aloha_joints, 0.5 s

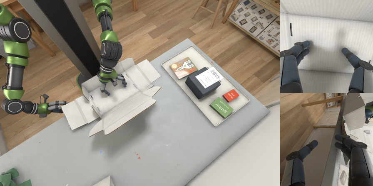R joints 47 -9 75 29 -78 -120, 352 -255 753, 42 84 -34, 14 32 94, 44, tips 0 -31 146, 12 30 147, -12 30 147. L joints -22 -7 94 35 -65 97, 442 26 800, 24 2 -97, -3 -100 -3, 84, tips 0 50 145, 12 -50 147, -12 -53 146. Torso joints 704. Base. Camera 799 -14 1497, -34 17 -92, 58 81 -6
[-0.391, -0.115, 1.647, 0.606, -1.133, 1.694, 0.67, 0.000, 0.050, 0.145, 0.012, -0.050, 0.147, -0.012, -0.053, 0.146, 0.812, -0.161, 1.313, 0.503, -1.364, -2.093, 0.35, 0.000, -0.031, 0.146, 0.012, 0.030, 0.147, -0.012, 0.030, 0.147, 0.704, 0.000, 0.000, 0.000]

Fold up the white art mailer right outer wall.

[-0.392, -0.112, 1.621, 0.605, -1.120, 1.680, 0.66, 0.000, 0.051, 0.146, 0.012, -0.050, 0.147, -0.012, -0.050, 0.147, 0.548, -0.116, 1.572, 0.513, -1.633, -2.210, 0.44, 0.000, -0.036, 0.145, 0.012, 0.034, 0.147, -0.012, 0.038, 0.146, 0.704, 0.000, 0.000, 0.000]
